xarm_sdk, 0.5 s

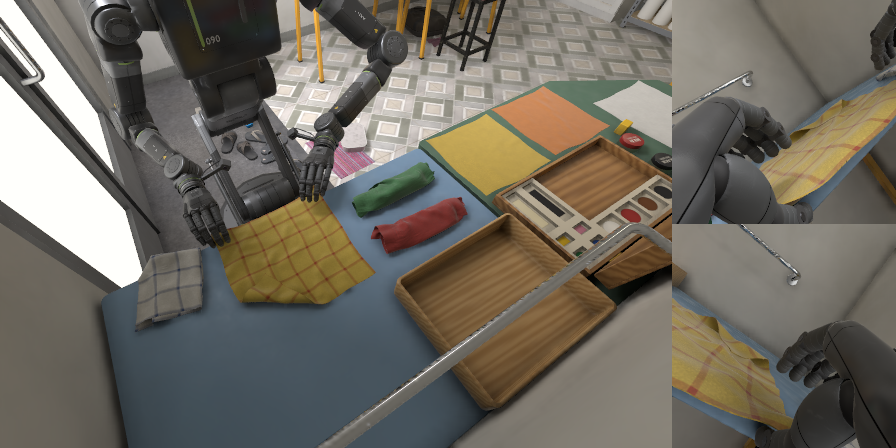R 447 -230 19, 77 0 -64, 64 0 77, 53, tips 15 13 124, 21 81 126, 4 81 125, -13 81 122, -28 84 109. L 442 3 18, 57 -51 -64, -48 43 -77, 53, tips 15 -13 125, 21 -81 125, 4 -81 125, -12 -82 122, -27 -83 109. Base. Camera 948 -206 663, -50 28 -82, 52 85 -2
right.set_servo_cartesian([447.1, -230.3, 19.0, 130.0, 0.0, 90.2])
right.set_gripper_position(465)
right.move_thumb(15.1, 13.1, 124.2)
right.move_index(20.8, 80.6, 125.7)
right.move_middle(3.9, 80.6, 125.5)
right.move_ring(-12.8, 81.3, 121.8)
right.move_little(-27.7, 83.8, 109.0)
left.set_servo_cartesian([442.2, 3.0, 18.2, -130.0, -0.2, -131.7])
left.set_gripper_position(465)
left.move_thumb(14.9, -13.2, 124.6)
left.move_index(21.1, -80.6, 125.3)
left.move_middle(4.1, -80.9, 125.4)
left.move_ring(-12.3, -81.7, 121.9)
left.move_little(-27.2, -83.3, 108.8)
base.move(0.0, 0.0, 0.0)

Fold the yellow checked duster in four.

right.set_servo_cartesian([441.3, -230.1, 17.3, 130.0, 0.1, 90.2])
right.set_gripper_position(343)
right.move_thumb(15.2, 19.9, 124.2)
right.move_index(20.7, 72.3, 125.7)
right.move_middle(3.9, 72.8, 125.5)
right.move_ring(-12.8, 73.6, 121.8)
right.move_little(-27.6, 74.5, 109.0)
left.set_servo_cartesian([437.6, 6.4, 16.9, -130.0, -0.2, -131.7])
left.set_gripper_position(348)
left.move_thumb(14.9, -19.2, 124.7)
left.move_index(21.1, -74.2, 125.3)
left.move_middle(4.1, -74.4, 125.4)
left.move_ring(-12.2, -73.4, 121.9)
left.move_little(-27.2, -74.5, 108.8)
base.move(0.1, 0.0, 0.0)
